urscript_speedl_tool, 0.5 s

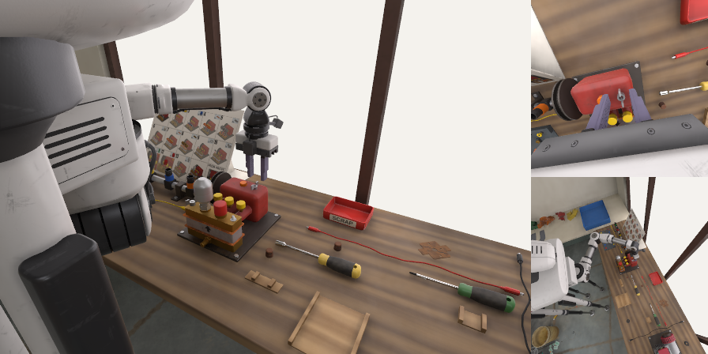R -26 420 810, 0 100 0, 86 0 -52, 34. Base. Camera 567, 0 47 88, 100 0 0

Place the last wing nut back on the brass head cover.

speedl(in_tool([-0.031, 0.000, 0.035, 0.00, 0.00, 0.00]), a=5)
rq_move(210)
set_base([0.000, 0.000, 0.000])
